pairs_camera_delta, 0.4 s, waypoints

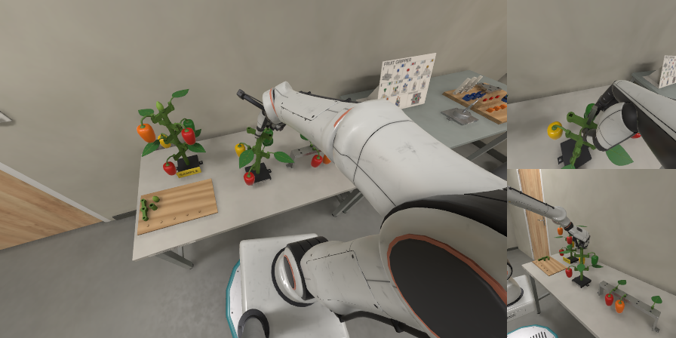R 29 -161 722, -31 45 84, 43 -72 55, 11, tips 22 43 176, 22 87 178, 10 64 89, -15 61 80, -31 59 72. Base. Camera 801, 0 -60 -80

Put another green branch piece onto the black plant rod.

position x=+1 y=+2 z=+3 rotation rx=+0.1 ry=+0.1 rz=+0.1 grip=-11 thumb thumb_x=+0 thumb_y=+13 thumb_z=-3 index index_x=+2 index_y=-11 index_z=-3 middle middle_x=+0 middle_y=+0 middle_z=+0 ring ring_x=+0 ring_y=+0 ring_z=-1 little little_x=+1 little_y=-1 little_z=+1
